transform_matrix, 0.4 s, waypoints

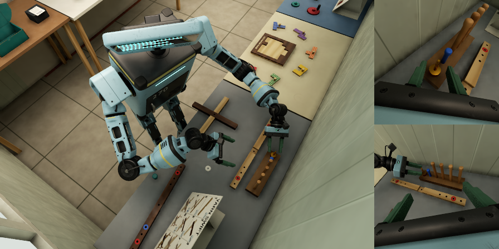R 538 12 222, 59 57 -57, 70 -71 0, 110. L 642 248 70, 57 -60 -56, -72 -69 0, 44. Base. Camera 764 -405 1240, -40 31 -86, 66 75 -4
right matrix: 0.404 0.700 0.589 0.538 0.400 -0.714 0.574 0.012 0.823 0.004 -0.568 0.222; gripper: 0.110
left matrix: 0.390 -0.722 0.571 0.642 -0.407 -0.692 -0.596 0.248 0.826 0.000 -0.564 0.070; gripper: 0.044
base: 0.000 0.000 0.000

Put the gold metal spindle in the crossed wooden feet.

right matrix: 0.403 0.700 0.589 0.538 0.400 -0.714 0.575 0.012 0.823 0.004 -0.568 0.222
left matrix: 0.391 -0.720 0.574 0.653 -0.407 -0.694 -0.594 0.236 0.826 -0.001 -0.564 0.035
